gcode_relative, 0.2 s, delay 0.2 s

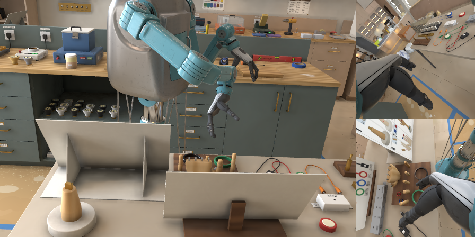R 393 -175 169, 63 -55 -54, -71 -14 -69, 96, tips 15 -12 123, 21 106 124, 4 106 125. L 370 176 278, 0 0 -100, -100 0 0, 96, tips 15 12 123, 21 -106 124, 4 -106 125. Base. Camera 645 -1321 686, -33 86 -39, 92 38 5

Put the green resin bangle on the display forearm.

T1 G91 G1 X4.6 Y-0.8 Z-7.0 A-3.4 B9.3 C10.0 S96.0
